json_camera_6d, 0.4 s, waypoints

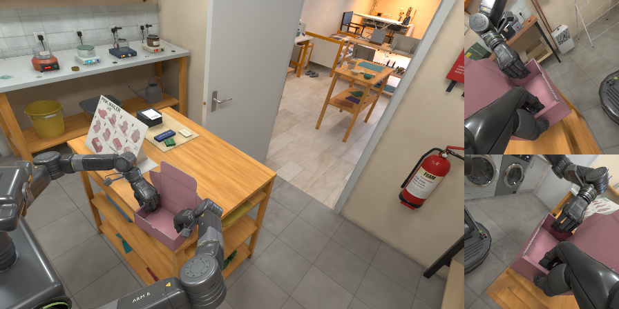R -195 314 1051, -11 79 60, -84 -40 37, 4, tips 15 34 124, 20 54 125, 4 54 125, -12 54 122, -28 54 109. L -370 232 1126, -11 79 60, -83 -40 38, 5, tips 15 -37 124, 21 -56 125, 4 -57 125, -12 -57 122, -27 -56 110. Base. Camera 1807, 11 -79 -60
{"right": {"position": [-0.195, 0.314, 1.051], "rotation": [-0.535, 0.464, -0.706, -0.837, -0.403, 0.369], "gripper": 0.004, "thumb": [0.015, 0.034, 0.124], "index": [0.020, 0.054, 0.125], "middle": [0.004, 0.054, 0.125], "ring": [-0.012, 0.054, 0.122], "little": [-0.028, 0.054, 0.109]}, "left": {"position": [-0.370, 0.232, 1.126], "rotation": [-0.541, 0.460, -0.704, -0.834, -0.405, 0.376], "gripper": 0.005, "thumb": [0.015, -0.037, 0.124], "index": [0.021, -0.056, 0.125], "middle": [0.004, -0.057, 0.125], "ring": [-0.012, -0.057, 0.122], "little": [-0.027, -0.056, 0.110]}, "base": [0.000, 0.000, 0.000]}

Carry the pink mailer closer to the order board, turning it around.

{"right": {"position": [-0.178, 0.299, 1.025], "rotation": [-0.597, 0.430, -0.677, -0.794, -0.436, 0.424], "gripper": 0.000, "thumb": [0.017, 0.055, 0.117], "index": [0.020, 0.045, 0.121], "middle": [0.005, 0.049, 0.123], "ring": [-0.012, 0.051, 0.121], "little": [-0.028, 0.052, 0.109]}, "left": {"position": [-0.345, 0.211, 1.110], "rotation": [-0.597, 0.431, -0.677, -0.794, -0.435, 0.424], "gripper": 0.000, "thumb": [0.017, -0.057, 0.116], "index": [0.020, -0.047, 0.121], "middle": [0.005, -0.053, 0.123], "ring": [-0.012, -0.053, 0.120], "little": [-0.028, -0.054, 0.109]}, "base": [0.000, 0.000, 0.000]}
